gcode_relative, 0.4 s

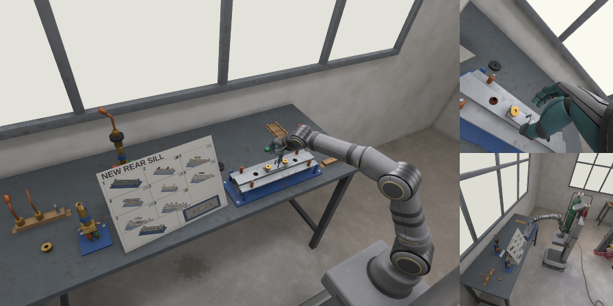R 593 134 178, 1 0 -100, 98 -18 1, 45, tips 13 11 105, 19 68 105, 5 68 105. Base. Camera -41 746 960, 63 -39 -67, -48 -88 7

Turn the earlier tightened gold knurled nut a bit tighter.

G91 G1 X-32.9 Y-7.5 Z29.5
